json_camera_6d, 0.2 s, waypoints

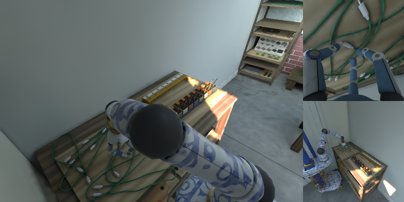R -147 224 751, -7 75 65, -96 -24 17, 38, tips 0 -47 147, 15 9 147, -15 9 147. Base. Camera 1537, -3 -78 -63
{"arm": {"position": [-0.147, 0.224, 0.751], "rotation": [-0.285, 0.612, -0.737, -0.956, -0.238, 0.172], "gripper": 0.038, "thumb": [0.000, -0.047, 0.147], "index": [0.015, 0.009, 0.147], "middle": [-0.015, 0.009, 0.147]}, "base": [0.000, 0.000, 0.000]}

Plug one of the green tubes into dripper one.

{"arm": {"position": [-0.152, 0.231, 0.756], "rotation": [-0.290, 0.608, -0.739, -0.955, -0.240, 0.176], "gripper": 0.038, "thumb": [0.000, -0.046, 0.147], "index": [0.015, 0.009, 0.147], "middle": [-0.015, 0.009, 0.147]}, "base": [0.000, 0.000, 0.000]}
